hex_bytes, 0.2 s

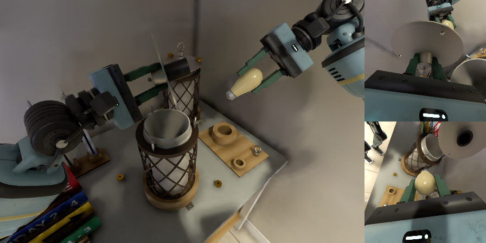R 164 209 392, -73 67 -15, -67 -66 33, 46. L -51 177 346, 76 -10 64, 30 93 -20, 33. Base. Head -12 41. Camera 1356, 0 66 75, 100 0 0

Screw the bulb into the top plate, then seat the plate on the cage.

84B8E179A70C87E67AA19800800800800800800CA5800800800800800
